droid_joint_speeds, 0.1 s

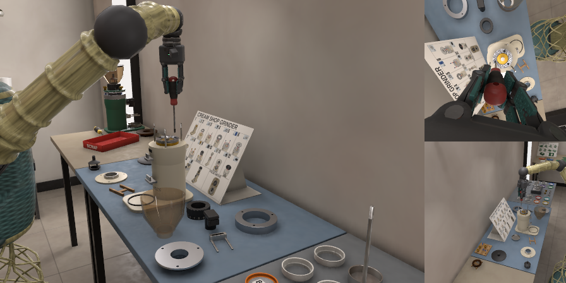R joints 135 35 70 99 -54 -91 2, 675 -101 414, 1 2 -100, -82 57 0, 30. Torso joints 508. Base. Camera 151 -1365 594, 46 85 -27, 88 -48 -1

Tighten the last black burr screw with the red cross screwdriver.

[-0.20, 0.03, 0.27, -0.04, -0.07, -0.20, -1.93, 1.00, 0.004, 0.000, 0.000, 0.00]
